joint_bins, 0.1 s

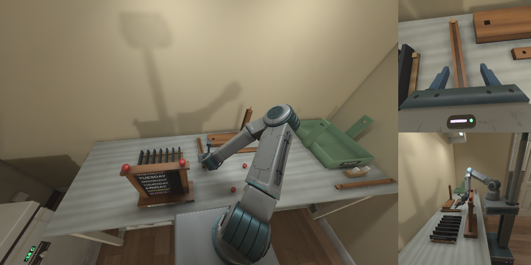R joints 43 64 51 141 27 -64 128, 511 23 72, 69 -4 -72, -5 -100 0, 70. Torso joints 605. Base. Camera 4 138 799, 70 -10 -71, -14 -99 0

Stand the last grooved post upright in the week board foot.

128 122 133 124 132 133 125 162 128 128 128 128
